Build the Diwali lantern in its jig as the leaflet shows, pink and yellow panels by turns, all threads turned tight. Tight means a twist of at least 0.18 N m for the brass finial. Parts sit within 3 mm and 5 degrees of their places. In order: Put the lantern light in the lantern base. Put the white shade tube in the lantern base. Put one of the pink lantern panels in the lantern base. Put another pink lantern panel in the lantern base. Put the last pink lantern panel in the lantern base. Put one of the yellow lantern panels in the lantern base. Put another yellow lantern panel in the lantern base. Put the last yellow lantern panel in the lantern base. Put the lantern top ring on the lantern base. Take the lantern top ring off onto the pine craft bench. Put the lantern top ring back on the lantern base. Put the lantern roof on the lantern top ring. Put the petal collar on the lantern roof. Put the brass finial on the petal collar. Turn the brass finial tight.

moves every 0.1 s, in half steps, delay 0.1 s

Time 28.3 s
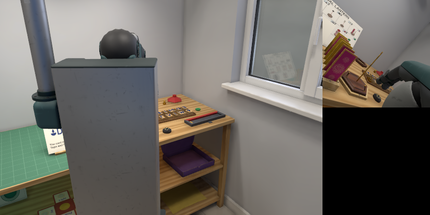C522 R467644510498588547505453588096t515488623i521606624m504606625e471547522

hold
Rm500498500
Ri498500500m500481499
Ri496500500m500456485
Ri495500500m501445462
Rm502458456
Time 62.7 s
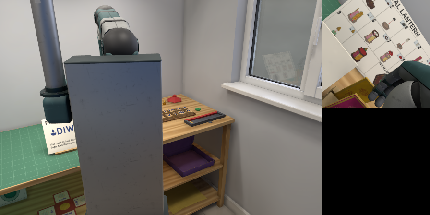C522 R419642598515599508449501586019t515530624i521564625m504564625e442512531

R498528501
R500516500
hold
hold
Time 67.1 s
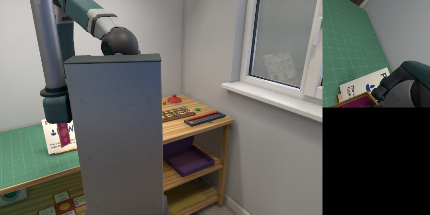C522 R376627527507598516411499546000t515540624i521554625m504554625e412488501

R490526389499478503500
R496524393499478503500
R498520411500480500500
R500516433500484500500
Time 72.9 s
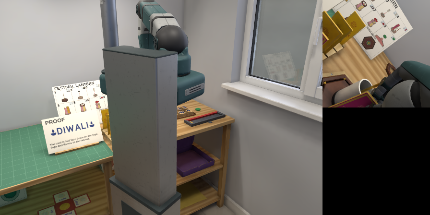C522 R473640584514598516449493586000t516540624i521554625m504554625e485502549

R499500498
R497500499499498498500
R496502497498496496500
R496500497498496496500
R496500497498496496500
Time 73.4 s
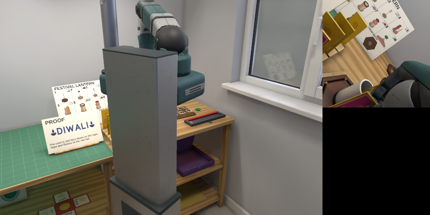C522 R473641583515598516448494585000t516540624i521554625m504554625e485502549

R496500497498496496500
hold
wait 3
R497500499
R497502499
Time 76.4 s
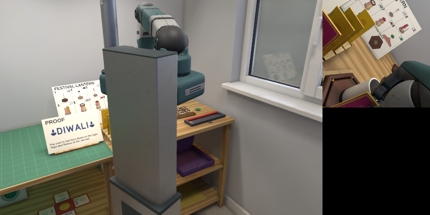C522 R472646583516598515446496584003t515538624i521556625m504556625e484507550

Rt500499500
Rt500499500
hold
Rt500499500i500501500
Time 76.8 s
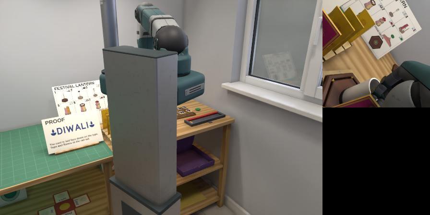C522 R472646583516598515446496584006t515537624i521557625m504557625e484507550

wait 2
Rt500494500i500506500m500507500
hold
Rm500505501
hold
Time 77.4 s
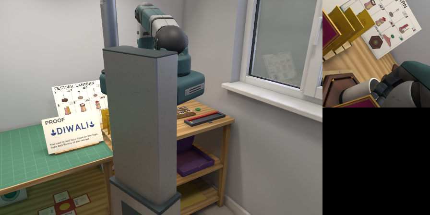C522 R472646583516598515446496584017t515531624i521563625m504563625e484507550

hold
hold
R500480500
R499458498
R492446493499502503500
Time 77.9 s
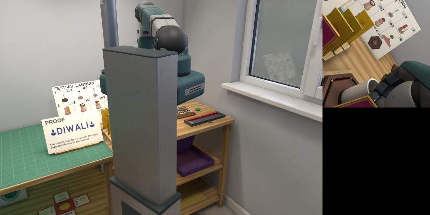C522 R472643583516598515446496584019t515530624i521564625m504564626e484505550

R481450485496504506500
R459468471492510515500
R441486458489516523500
R434498448486518527500
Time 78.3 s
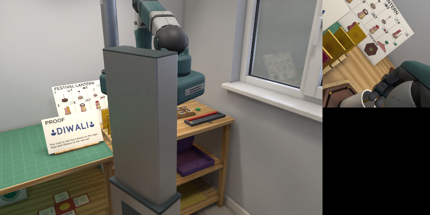C522 R466635579509599511450495586019t515530624i521564625m504564626e482496546

R434500443486518527500
R436500438485518528500
R439500436485518528500
R442500437484518526500
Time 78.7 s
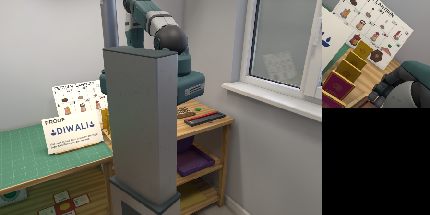C522 R451635566488599500464496593019t515530624i521564625m504564626e471496541

R450500440485516523500
R461500452487512518500
R473500464491508513500
R485500478
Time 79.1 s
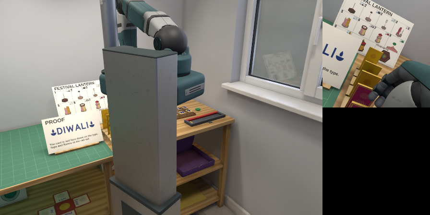C522 R443635557476597494473500596019t515530624i521564625m504564626e465497537

hold
hold
hold
B501500501
B509500509
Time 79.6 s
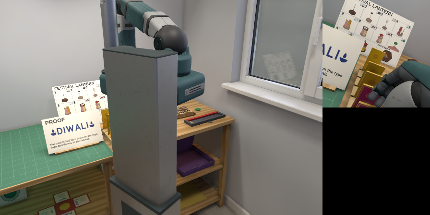C522 R441635555474596493474500596019t515530624i521564625m504564626e463497536

B523500524
B539502545
R502500504498500501500 B551503563
B557505570
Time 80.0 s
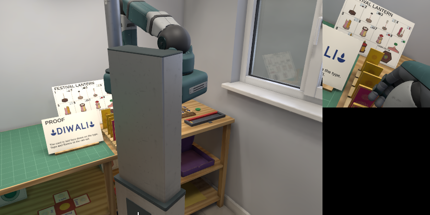C522 R443635558474596492470500595019t515530624i521564625m504564626e465497541

B558505569
B553505562
B543504548
B528503532
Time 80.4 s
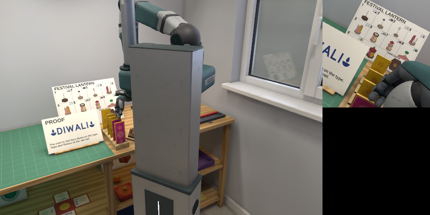C522 R440635565476596487454500589019t515530624i521564625m504564626e466497552

R498500496
R501500497
hold
hold
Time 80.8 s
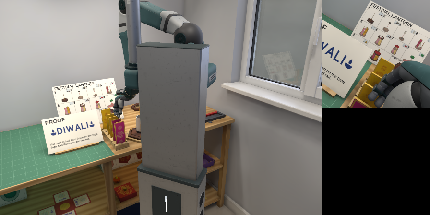C522 R439635567477596486449500586019t515530624i521564625m504564626e465497555

hold
hold
hold
R490514507 B500500500
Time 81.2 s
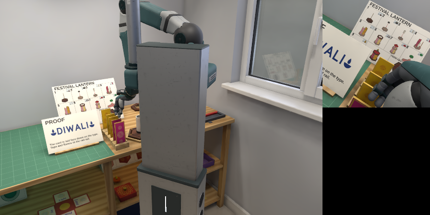C522 R440635567477596486449500586019t515530624i521564625m504564626e465497555

R479528517
R479536517
R486536512
R496536504
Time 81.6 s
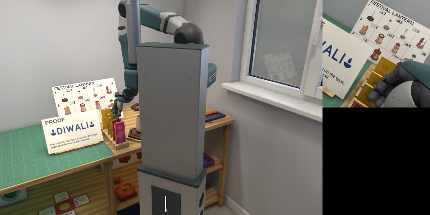C522 R436641570477596486449501586019t515530624i521564625m504564626e464503556

R499532503
R501522502
hold
hold
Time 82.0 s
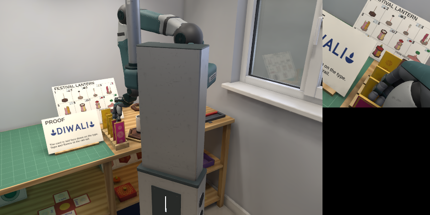C522 R436646570477596486449501586019t515530624i521564625m504564626e463508557

hold
hold
Rt500505500i500496500m500494500
hold
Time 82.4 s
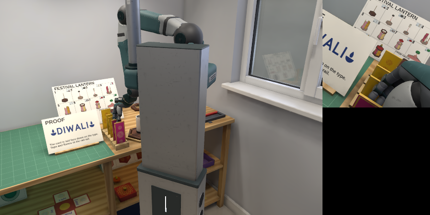C522 R436646570477596486449500586018t515530624i521564625m504564626e463508557

Ri500496500m500494499
Rt500504500i500496500m500494499
Rt500504500i500496500m500495500
Rt500504500i500495500m500496500
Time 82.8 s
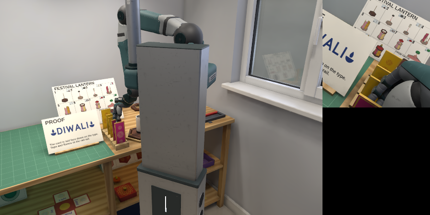C522 R436646570477596486449500586006t515536624i521558625m504555625e463508557

Rt500504500i500495500m500496500
Rt500499500i500495500m500500499
Rt500502500i500498500m500499500
Rt501508497i500497498m500498498
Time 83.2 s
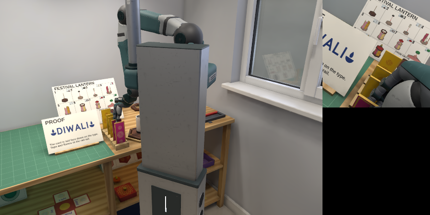C522 R436646570477596486449500586002t515536625i521554626m504554625e463508557

Rt501515495i500494497m500495498
Rt501517493i499492496m500494497
Rt501515494
Ri499491496
Rt502514495
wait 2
R502476499
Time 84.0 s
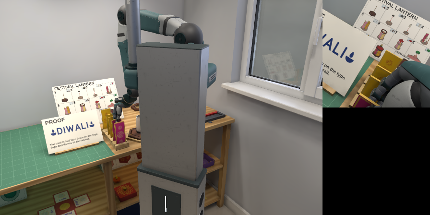C522 R436646570477596486449500586000t515539624i521553625m503553625e463508557

R502448499
R500420500
R500404500500500500500
R500392500
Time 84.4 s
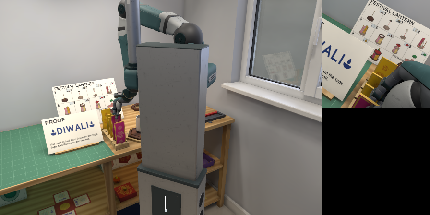C522 R436637570477596486449500586000t515539624i521553625m503553625e465499556

R500388500
R495390507
R486396521500502500500
R469414545500504500500
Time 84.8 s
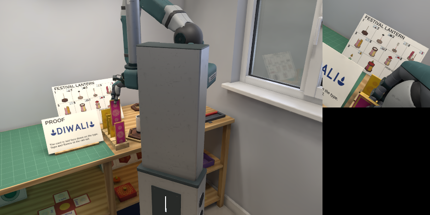C522 R435615571477596486449500586000t515539624i521553625m503553625e474478548

R456436569500506500500
R449458586500506500500
R449476595503508501500
R452484597503508501500
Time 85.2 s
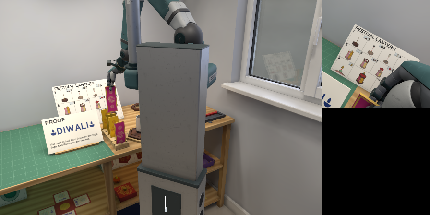C522 R428601584476596487452500588000t515539624i521553625m503553625e481469545

R459488592503508501500
R470488575
R480492554503504501500
R490494529
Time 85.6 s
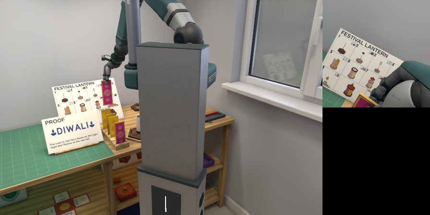C522 R419598602475596489456499590000t515539624i521553625m503553625e480473551

R499498512500502500500
hold
hold
hold
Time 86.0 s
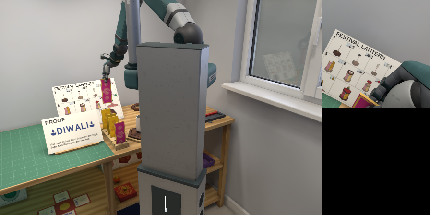C522 R418597606475596490457498590000t515539624i521553625m503553625e480474552

Rt500514495i500492497m501494497 B495500495
B487500485
B477501474
R500500496 B467501464
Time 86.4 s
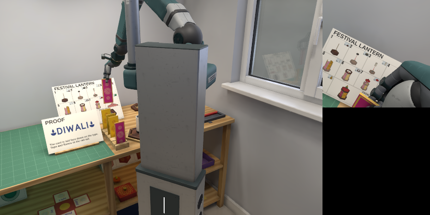C522 R421597606474596491461499592000t515539624i522553625m504553625e481474549

B458502455
B450502446
R500498500 B443503436
R502498499 B438504430
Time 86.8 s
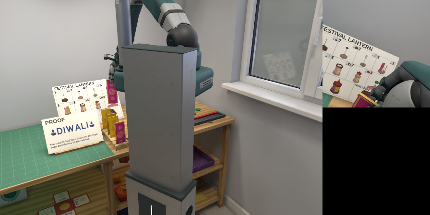C522 R428597603474596494473498596000t515539624i522553625m504553625e480474541

B433505423
B429505421
B427505419
R498500501 B426506417
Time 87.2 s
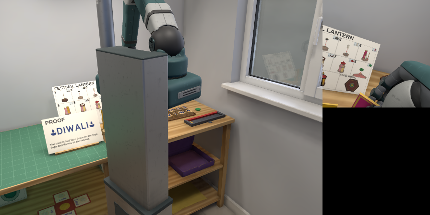C522 R441597596473596501498498600000t515539624i522553625m504553625e476474521

B426506417
B429505421
B432505425
B438504429
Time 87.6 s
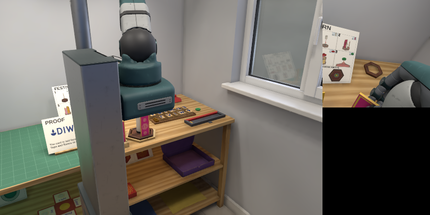C522 R451597586474596507521498598000t515539624i522553625m504553625e469474506

B443504436
B450503445
B457503453
R500500500 B467502464
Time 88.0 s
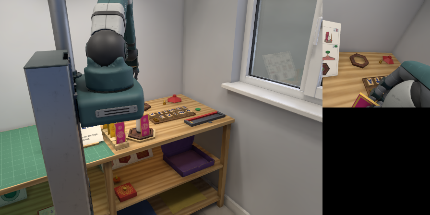C522 R457597579475596511535498594000t515539624i522553625m504553625e463474498

R500500500 B476501474
B486501486
R499500503
R501500502
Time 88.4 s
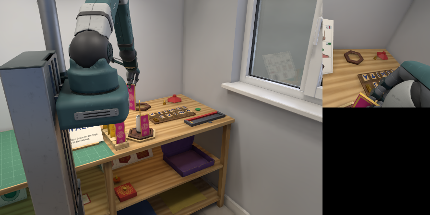C522 R458597576476596513541498591000t515539624i522553625m504553625e458474493

hold
hold
hold
hold
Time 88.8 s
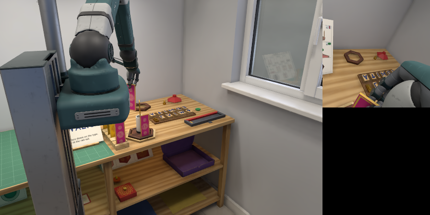C522 R458597576476596513541498591000t515539624i522553625m504553625e458474493

hold
hold
Rt501514495m501493497
R499500498
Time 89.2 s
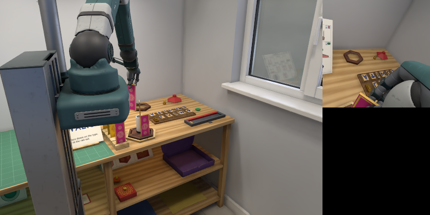C522 R458597576476596513541498591000t515539624i522553625m504553625e458474493

R500498500 B500500500
R501482502
R503460505
R509442522
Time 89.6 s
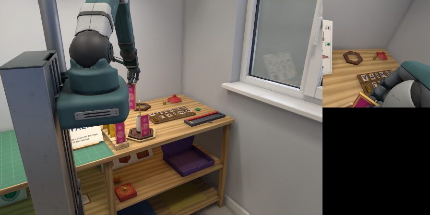C522 R459595576476596513541498591000t516539624i522553625m505553625e458474493

R519436547502502499500
R530454574502504499500
R536478591502504499500
R542498598504504498500
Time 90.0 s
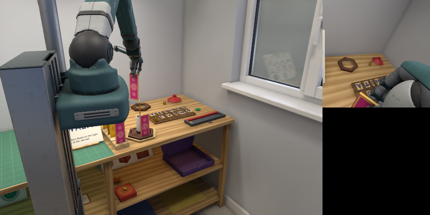C522 R463585587477596514543498590000t516539624i522553625m505552625e459471491

R544508594504504498500
R541524578504504498500
R532542560504504498500
R524558539
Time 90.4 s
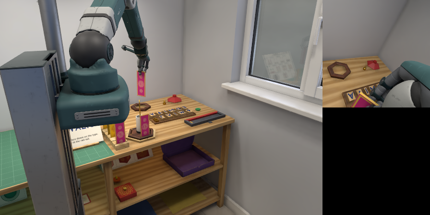C522 R471588605478596515545496589000t516539624i522553625m505552625e462483499

R513566522
R507570510
R504572503
R502574499
